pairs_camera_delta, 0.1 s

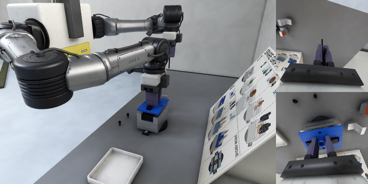R 54 28 667, 1 92 40, 44 -36 82, 23. L 150 -177 907, 2 92 40, 40 -37 84, 5. Base. Camera 390, -2 -92 -40

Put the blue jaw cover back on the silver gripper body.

R: position x=+0 y=+5 z=+2 grip=-23 | L: position x=+0 y=+0 z=+0 grip=-5
